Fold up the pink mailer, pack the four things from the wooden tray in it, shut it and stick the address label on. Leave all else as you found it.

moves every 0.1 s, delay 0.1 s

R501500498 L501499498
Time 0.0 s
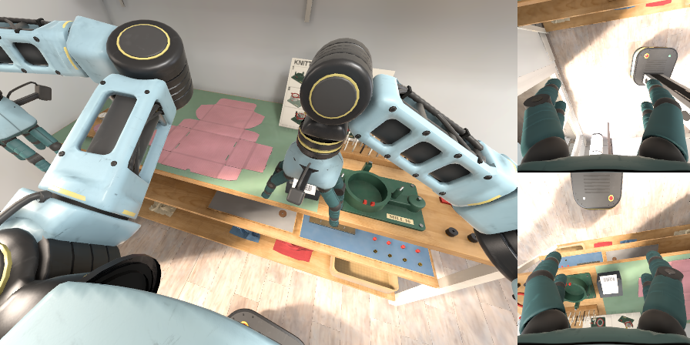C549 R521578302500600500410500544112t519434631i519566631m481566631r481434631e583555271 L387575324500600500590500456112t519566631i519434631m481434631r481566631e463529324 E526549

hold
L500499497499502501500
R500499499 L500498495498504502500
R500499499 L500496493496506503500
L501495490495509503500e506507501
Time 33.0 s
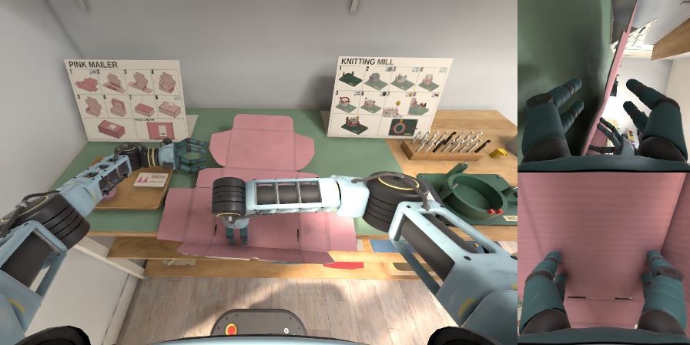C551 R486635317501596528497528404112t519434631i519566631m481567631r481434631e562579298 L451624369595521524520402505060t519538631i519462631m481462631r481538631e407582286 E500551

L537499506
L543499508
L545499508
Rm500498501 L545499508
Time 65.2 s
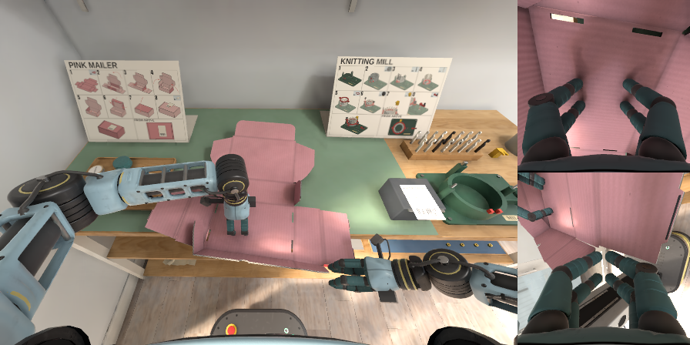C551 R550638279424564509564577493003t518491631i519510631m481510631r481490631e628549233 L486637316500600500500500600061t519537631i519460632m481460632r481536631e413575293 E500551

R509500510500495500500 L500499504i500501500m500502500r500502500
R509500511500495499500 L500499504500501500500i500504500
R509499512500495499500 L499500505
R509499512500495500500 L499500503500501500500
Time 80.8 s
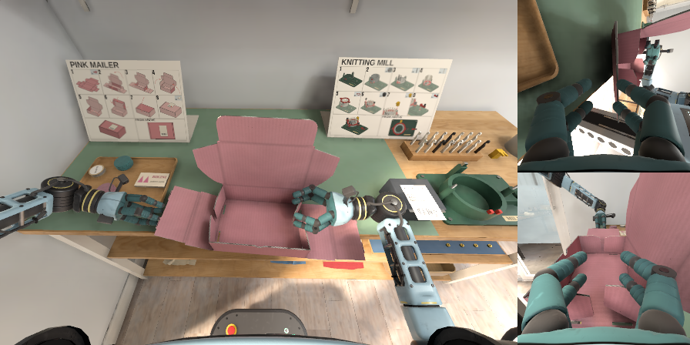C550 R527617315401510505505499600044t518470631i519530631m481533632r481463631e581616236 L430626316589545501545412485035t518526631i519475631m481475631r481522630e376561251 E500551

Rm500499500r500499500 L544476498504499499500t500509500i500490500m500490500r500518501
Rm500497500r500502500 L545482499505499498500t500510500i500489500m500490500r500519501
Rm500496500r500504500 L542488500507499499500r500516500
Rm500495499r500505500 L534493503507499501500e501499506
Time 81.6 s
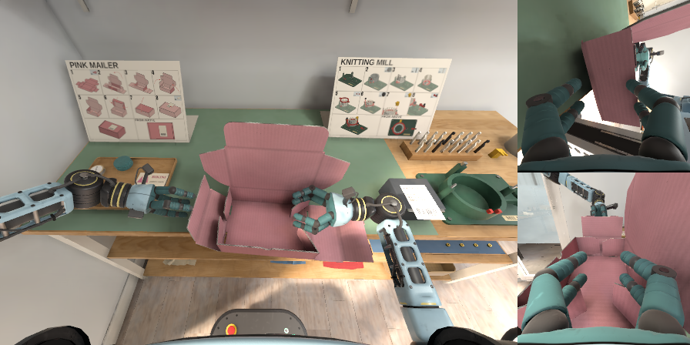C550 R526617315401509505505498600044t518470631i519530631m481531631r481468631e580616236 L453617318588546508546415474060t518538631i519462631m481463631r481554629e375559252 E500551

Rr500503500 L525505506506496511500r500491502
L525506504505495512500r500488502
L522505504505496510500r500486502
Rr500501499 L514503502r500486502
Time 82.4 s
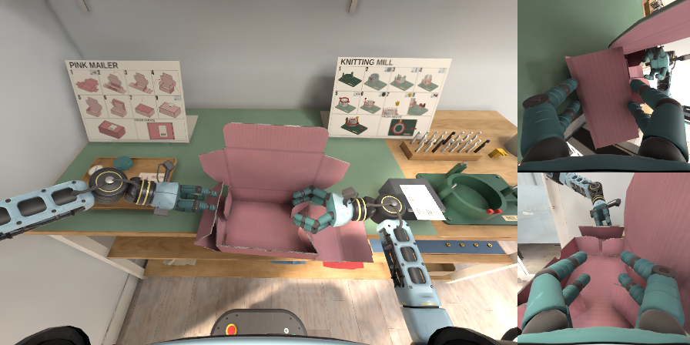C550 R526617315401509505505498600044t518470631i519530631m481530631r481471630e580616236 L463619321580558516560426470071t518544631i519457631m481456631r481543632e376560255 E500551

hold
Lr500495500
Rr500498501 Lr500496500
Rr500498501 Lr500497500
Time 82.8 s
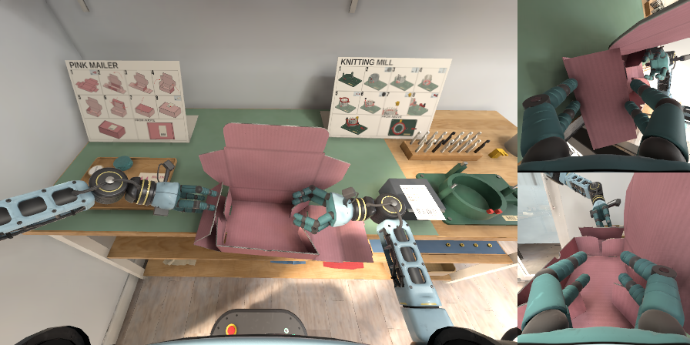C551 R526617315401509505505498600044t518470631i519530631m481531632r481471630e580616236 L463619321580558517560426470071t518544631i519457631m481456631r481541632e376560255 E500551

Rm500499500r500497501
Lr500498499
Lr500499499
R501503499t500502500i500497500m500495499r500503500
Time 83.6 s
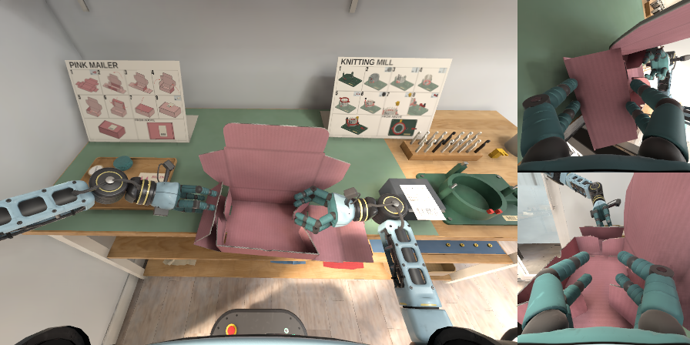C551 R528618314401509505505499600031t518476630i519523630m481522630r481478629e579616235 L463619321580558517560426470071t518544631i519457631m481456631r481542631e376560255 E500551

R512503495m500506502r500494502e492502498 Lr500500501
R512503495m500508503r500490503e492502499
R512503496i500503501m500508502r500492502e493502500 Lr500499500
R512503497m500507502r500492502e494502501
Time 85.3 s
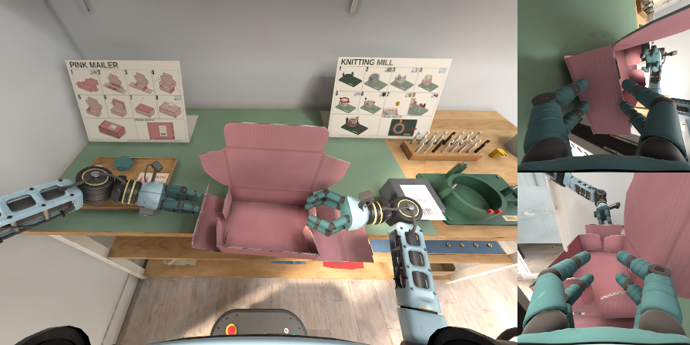C550 R535617313401509506505499600034t518475631i519525631m481526632r481477631e575617235 L452620320587549508549419469023t518523629i519484628m481483628r481520628e376560253 E500551

L482510501m500478504r500525503
Rm500504500r500488500 L491506500r500518501
Lr500512500
L501500499500500500500
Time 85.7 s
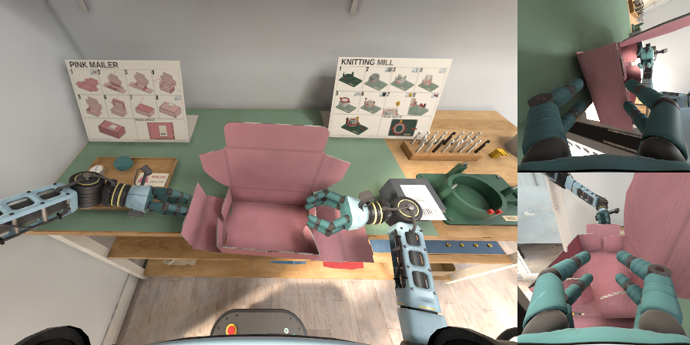C551 R535617313401509506505499600034t518475631i519525631m481525631r481476631e575617235 L446623320590543506543415470058t518538631i519463631m481463631r481542631e377562254 E500551

Rr500488501 Lr500502500
Lr500499500
Lr500496500
Rt500498500i500503500m500506500r500485501 L501500499r500495500
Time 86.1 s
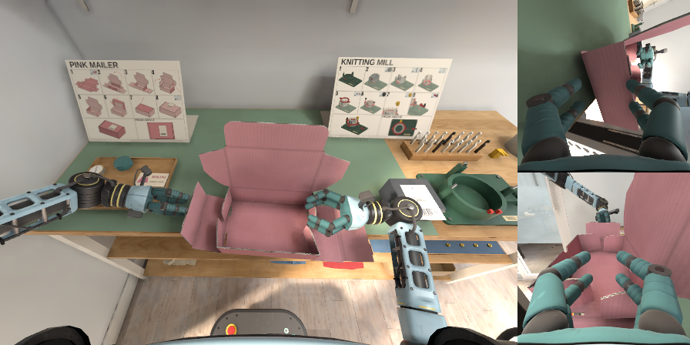C551 R535617313401509506505498600034t518475631i519525631m481526631r481475630e575617235 L446623320590543506543415470059t518538631i519463631m481463631r481547631e376562254 E500551

R502503498496500501500m500507500r500484501 L495501499499500500500r500493500
R502502498493500501500t500495500i500505500m500510500r500481501 L488502500498500499500r500492501
R502502498491500501500m500510500r500480501 L483502500497500498500r500492501
R501502497492500501500t500494500i500505500m500511500r500479500 L482502500497500498500r500493500
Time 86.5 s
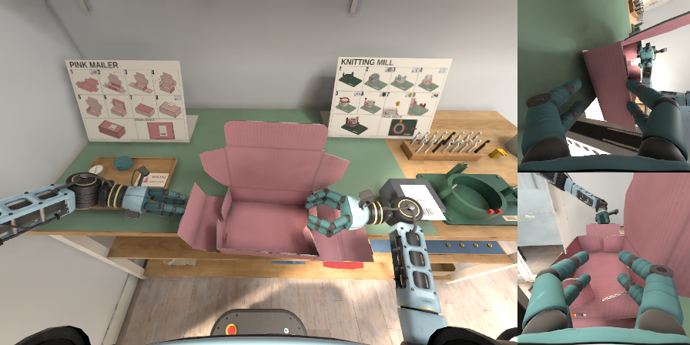C550 R535617312401509505506503600042t518471631i519529631m481530631r481464631e575617235 L442623320591542505541413472059t518538631i519463631m481462631r481540631e376562254 E500551

R501501498492500501500i500504500m500511500r500495500 L488501500r500494500
R501501499492500501500t500495500i500506500m500513500r500504500 Lr500499500
R501501499493500501500t500496500r500508500 L499500500r500501500
R501501499493500501500t500495500i500506500m500513500r500504500
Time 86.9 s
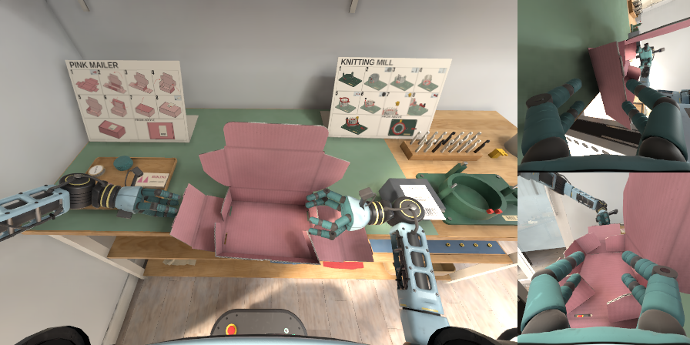C550 R535616312401509505506510599053t518465631i519534631m481537631r481460631e576617234 L439624320591541504540413473059t518538631i519463631m481462631r481536631e376562254 E500551

R501501499493500501500m500512500
R501501499493501501500t500495500i500506500m500513499r500497500
R500501499493501501500t500496500m500512499
R500501499493501501500t500494500i500506500m500513499r500495500
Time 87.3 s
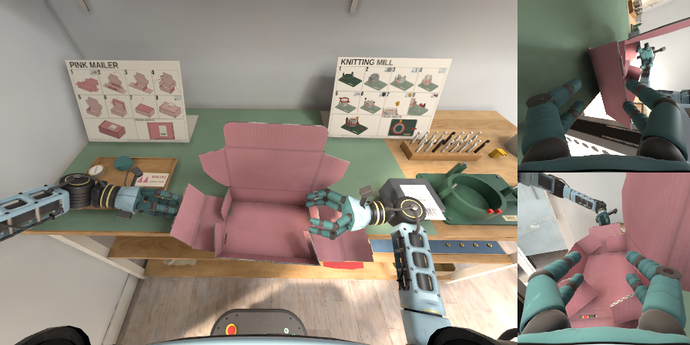C550 R535615311401510506507516598064t518460631i519540631m481543631r481460631e576617234 L439624320591541504540413473059t518538631i519463631m481462631r481537631e376562254 E500551

R500501499493500502500m500512499
R501501499494500502500t500494500i500506500m500513498r500494500
R501501498494500501500
R501501498495500501500t500495500i500506500m500513498r500494500
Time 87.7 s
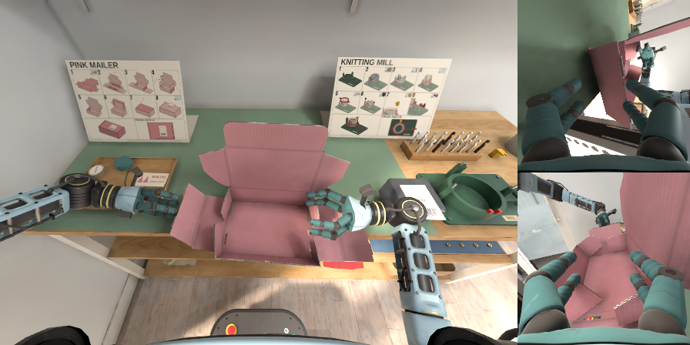C550 R535614311401509506508521597075t518454631i519545631m481550631r481455631e576617233 L439624320591541504540413473059t518538631i519463631m481462631r481537631e376562254 E500551

hold
R501502498t500495500i500506500m500513498r500494500
R501502498497500501500m500511498
R500502497t500494500i500506500m500512498r500494500
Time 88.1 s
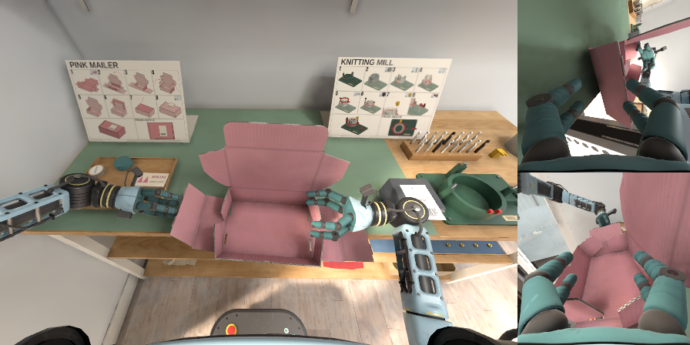C550 R535614310401509506508523597086t518449631i519551631m481556631r481449631e576617232 L439624320591541504540413473059t518538631i519463631m481462631r481537631e376562254 E500551

hold
R500502497t500494500i500506500m500511498r500494500
hold
R501503497t500495500i500506500m500510498r500494500
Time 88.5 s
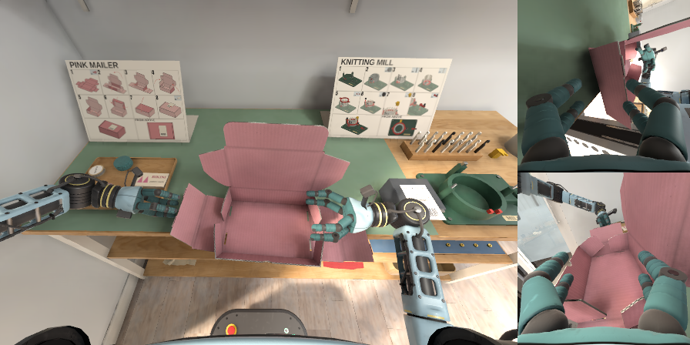C550 R535614309401510506508523597098t518442631i519557631m481563630r481443631e576617231 L439624320591541504540413473059t518538631i519463631m481462631r481537631e376562254 E500551

R501503497499500501500
R501503497t500495500i500505500m500509498r500495500
R500503497500500501500
R500503497t500495500i500505500m500507498r500495500
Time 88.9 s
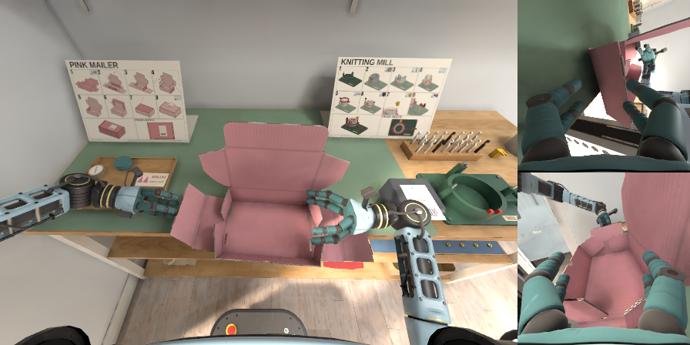C551 R535614308401510506508521597109t518437631i519562631m481569630r481438631e576617230 L439624320591541504540413473059t518538631i519463631m481462631r481537631e376562254 E500551

R500503496500499501500
Rm500503499
Rm500501500
R501502498m500499501
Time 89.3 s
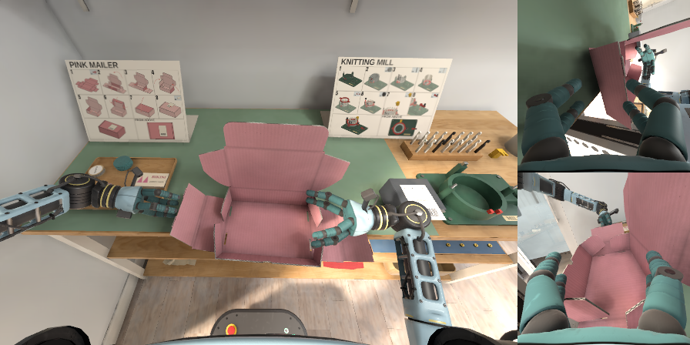C551 R535614308401510506507520598112t518434631i519566631m481573629r481434631e576617230 L439624320591541504541413473059t518538631i519463631m481462631r481537631e376562253 E500551

Rm500497501
Rm500496501
Rm500495501
Rm500496501
Rm500496501
Rm500497501 L501499499
Rm500497501
hold
L501499499
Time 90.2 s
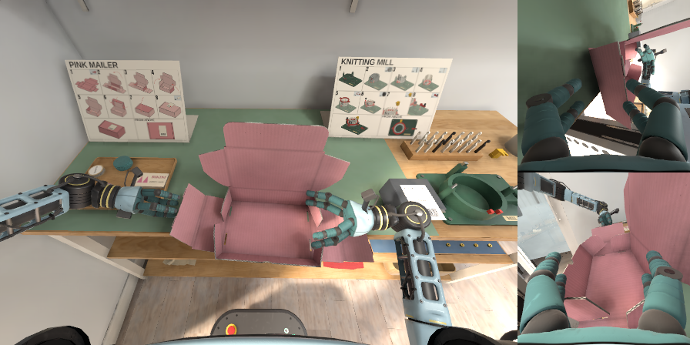C551 R535614307401509505507520598112t518434631i519566631m481566631r481434631e576617229 L439624320591541504541413473059t518538631i519463631m481462631r481537631e376562253 E500551

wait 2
R501503500500500501500t500502500i500497501m500496501r500504501 L496499498499500500500
R502504501502500501500t500506502i500491503m500490503r500509503 L491499498
R502505501504500501500t500508503i500487504m500487504r500513504 L487500498499499500500
R502505501504500500500t500505501i500492502m500492502r500508502 L487500498499499500500
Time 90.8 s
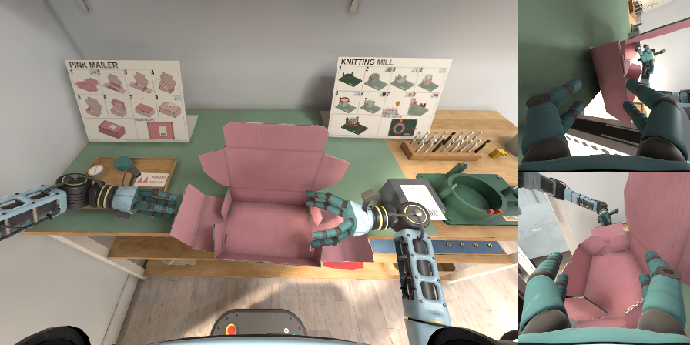C551 R535615308401509506507517598105t518439633i519560633m481559633r481440634e576617230 L436624320591541504540412474059t518538631i519463631m481462631r481537631e376562253 E500551

R501504501503500500500t500504501i500493502m500492502r500507502 L491500498
R501503501t500500499i500499500m500498500r500501500 L495499499
R501503501t500503500i500496500m500495500r500504500
R501503502500500501500t501500500i500500499m500500499r500500499
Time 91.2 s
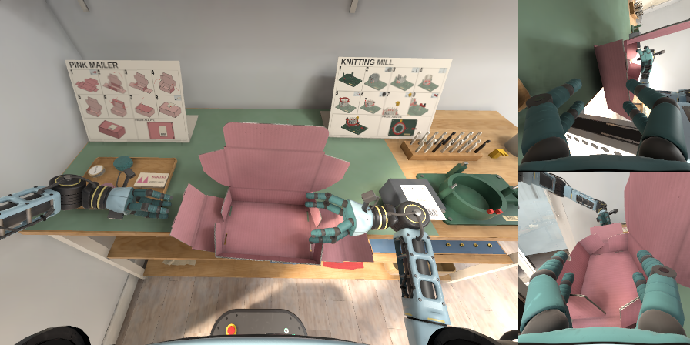C551 R536615309401510506507514599096t518442633i519554635m481552634r481445635e576617230 L434624320591541504541412475059t518538631i519463631m481462631r481537631e376562252 E500551

Rt500503500i500496500m500497500r500504500
R500504502t500501499i500500499m500501499r500501499
Rt500503500i500496500m500498500r500504500
R500504502500500501500t500501499i500499499m500501499r500501499
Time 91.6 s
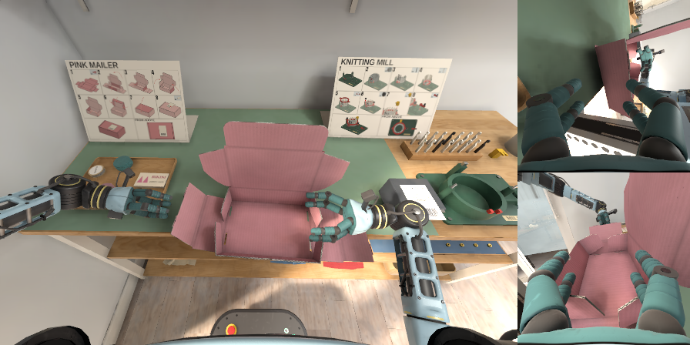C550 R536616309401509506507513599091t518445633i519552634m481548634r481448634e576617231 L434624320591541504541412475059t518538631i519463631m481462631r481537631e376562252 E500551

R501504502501500501500t500504500i500496500m500498500r500505500
R501504502t500501499i500499499m500501499r500501499
R501504502501499501500t500504500i500495500m500498499r500505500
R500505502501499501500t500502500i500498499m500501499r500501499
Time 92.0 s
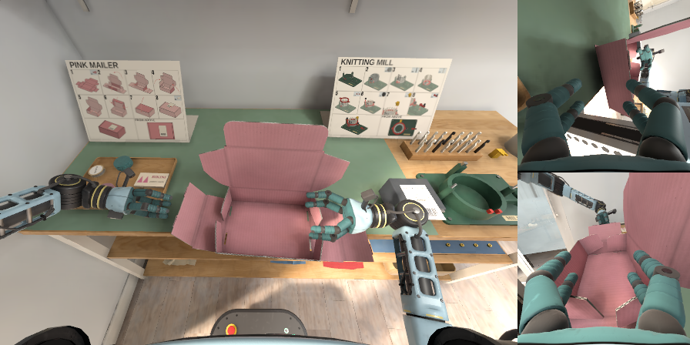C550 R536616310401509506507512599085t518447632i519548634m481544634r481452633e576617232 L434624320591541504541412475059t518538631i519463631m481462631r481537631e376562252 E500551

R500505502501500501500t500505500i500495500m500498499r500505500e495501503
R500505501502500501500t500503500i500498499m500502499r500502499e494501502
R500505501t500505499i500495499m500499499r500505499 L501500500
R500505502502500501500i500497499m500501499r500503499
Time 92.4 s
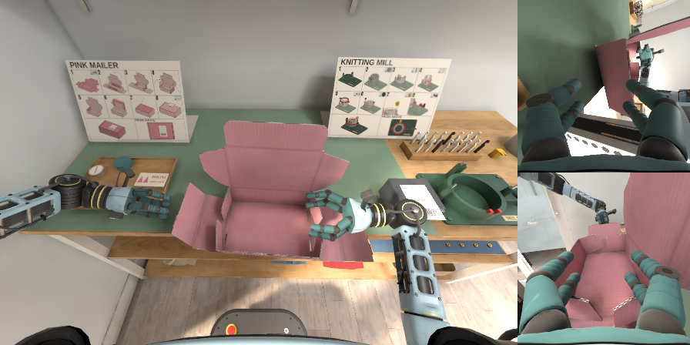C550 R536616311401509506507509599076t518452632i519544633m481539633r481457633e575617233 L434624320591541504541412475059t518538631i519463631m481462631r481537631e376562253 E500551

R500505502502500501500t500506499i500493499m500497499r500506499
R500505502502500501500t500506500i500494499m500498499r500505499
R500505501503499501500t500509499i500490498m500494498r500509498
R500506501503499501500t500508499
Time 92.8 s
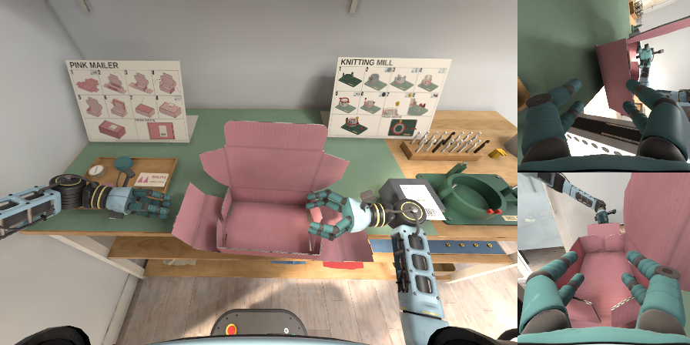C550 R536617311401509507507505600061t518460632i519537632m481533632r481464631e575617233 L434624320591541504541412475059t518538631i519463631m481462631r481537631e376562253 E500551

R501506501504500501500t500510498i500489498m500492498r500510498
R501505501504500500500t500511499i500488498m500491498r500510498
Rt500510499i500488498m500491498r500510498
R500504500t500509500i500490499m500491499r500509499
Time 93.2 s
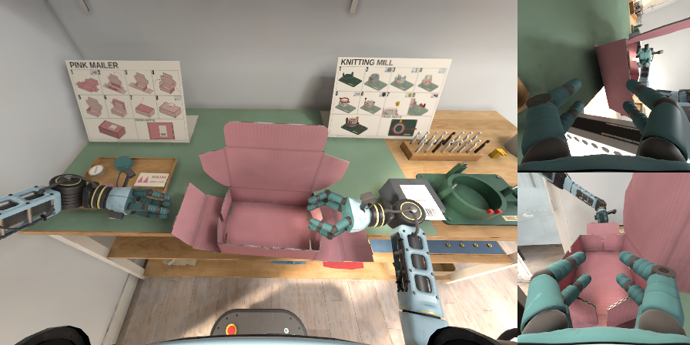C551 R536617312401510507507500600037t518472630i519525629m481524629r481475629e575617233 L434624320591541504541412475059t518538631i519463631m481462631r481537631e376562252 E500551

Rt500507499i500492499m500492499r500508499
Rt500507499i500493499m500492499r500508499
Rt500506499i500494499m500493499r500508499
Rt500497502i500507503m500507503r500494503
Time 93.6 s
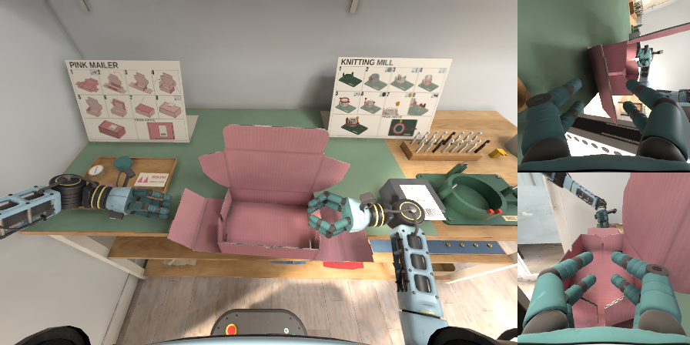C551 R536618312401510507507500600020t518480629i519516628m481517629r481483628e575617233 L434624320591541504541412475059t518538631i519463631m481462631r481537631e376562252 E500551

Rm500510503r500491503
Ri500508502m500512503r500489503
Rm500509502r500491502
Rm500508501
